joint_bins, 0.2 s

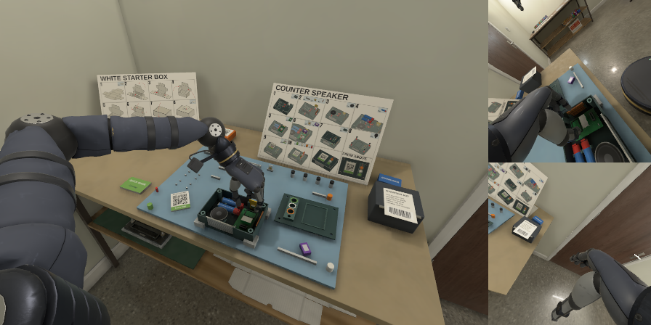R joints -11 130 22 114 104 -52 43, 500 -305 312, 0 0 -100, 100 0 0, 96, tips 15 -12 123, 21 106 124, 4 106 125, -13 107 122, -28 104 102. L joints 99 66 -111 98 127 -57 -64, 488 273 89, -1 -2 -100, -16 99 -1, 23, tips 15 -21 124, 15 -74 126, 6 -43 74, -10 -40 66, -22 -39 59. Torso joints 631. Base. Head 33 37. Camera 123 47 557, 67 43 -60, 54 -84 0

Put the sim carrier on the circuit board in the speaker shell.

127 128 128 128 128 128 128 255 128 128 128 128 128 128 128 128 128 128 128 128 128 128 128 125 121 131 114 129 131 133 38 128 124 128 128 133 128 128 128 128 128 128 128 128 128 128 128 128 128 128 128 128
